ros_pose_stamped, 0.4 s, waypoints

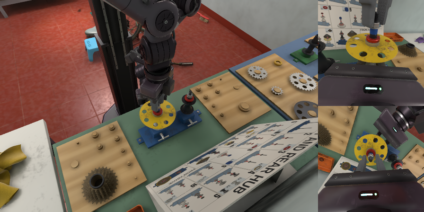R 425 -40 185, -1 0 -100, -54 84 0, 27. L 423 -39 99, 94 -25 -21, -26 -97 0, 24. Base. Camera 746 -216 653, -53 30 -80, 49 87 0
right_pose: {position: {x: 0.4251, y: -0.0398, z: 0.1853}, orientation: {x: 0.281, y: -0.960, z: -0.001, w: 0.003}}
right_gripper: {position: 0.0271}
left_pose: {position: {x: 0.4229, y: -0.0388, z: 0.0989}, orientation: {x: 0.772, y: -0.100, z: 0.623, w: 0.082}}
left_gripper: {position: 0.0236}
base: {forward: 0.0000, left: 0.0000, turn_left: 0.000}

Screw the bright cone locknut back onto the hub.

right_pose: {position: {x: 0.4260, y: -0.0405, z: 0.1848}, orientation: {x: 0.656, y: -0.755, z: -0.001, w: 0.000}}
left_pose: {position: {x: 0.4231, y: -0.0391, z: 0.0990}, orientation: {x: 0.771, y: -0.100, z: 0.623, w: 0.082}}
left_gripper: {position: 0.0002}
base: {forward: -0.0002, left: 0.0002, turn_left: 0.000}
